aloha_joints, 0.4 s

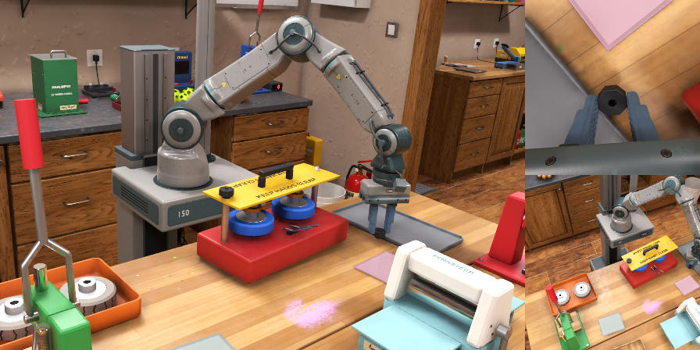R joints -49 45 -32 93 29 51 34, 555 256 41, 1 0 -100, -46 -89 0, 30. Torso joints 542. Base. Camera 1319 -788 599, -72 61 -33, 63 77 7
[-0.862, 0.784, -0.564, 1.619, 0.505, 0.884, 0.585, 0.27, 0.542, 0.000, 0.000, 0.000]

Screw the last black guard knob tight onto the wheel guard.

[-0.859, 0.778, -0.561, 1.615, 0.497, 0.890, 0.569, 0.00, 0.542, 0.000, 0.000, 0.000]
